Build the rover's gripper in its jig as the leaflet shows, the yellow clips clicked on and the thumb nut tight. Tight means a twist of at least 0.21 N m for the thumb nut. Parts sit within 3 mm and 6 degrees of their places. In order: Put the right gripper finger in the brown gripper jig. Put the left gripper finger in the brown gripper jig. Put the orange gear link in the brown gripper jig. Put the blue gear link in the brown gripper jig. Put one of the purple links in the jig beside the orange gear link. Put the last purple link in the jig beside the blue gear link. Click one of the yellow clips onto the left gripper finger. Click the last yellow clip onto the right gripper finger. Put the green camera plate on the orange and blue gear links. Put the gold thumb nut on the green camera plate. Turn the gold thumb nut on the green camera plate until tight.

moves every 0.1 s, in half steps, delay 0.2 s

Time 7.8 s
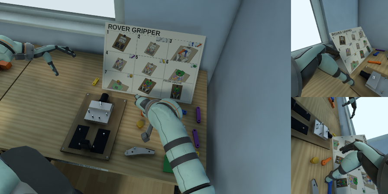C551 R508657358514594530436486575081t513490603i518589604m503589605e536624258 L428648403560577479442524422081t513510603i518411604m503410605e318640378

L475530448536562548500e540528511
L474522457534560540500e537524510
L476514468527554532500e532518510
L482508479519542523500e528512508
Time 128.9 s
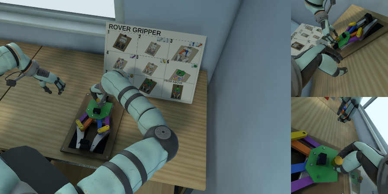C551 R461678384501600499423501564022t508522604i513557605m503556605e516622309 L417668388500600499400500492024t512479604i518442605m503443605e331657374

R499494493t497499500i501499500m500504501
R499494493499494498500t497498500i501500500m500504501
R502498496499468498500i501500499m500503500
R503502497498440501500t501494500i501504500m501506500
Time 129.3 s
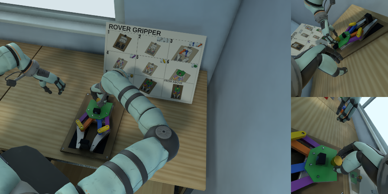C551 R461677384501600499423501564026t505520604i517559606m503558605e516621308 L417668387500600500400500492024t512479604i518442605m503443605e331657374

R502502499498426501500t504494500i501506499m500506500
R500498500500422500500t506495500i500506499m500504500
R499496498500422500500t506498501i500503500m500501500
R499496496498430501500i499500501m500499500
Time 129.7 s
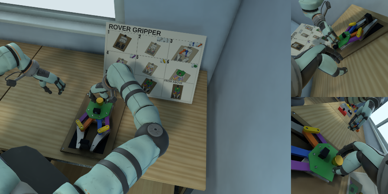C551 R462678384501600498403502524036t507515604i518563605m503564605e510625313 L417668388500600500400500492024t512479604i518442605m503443605e331658374

R499496496500456500500
Ri500499500
hold
hold
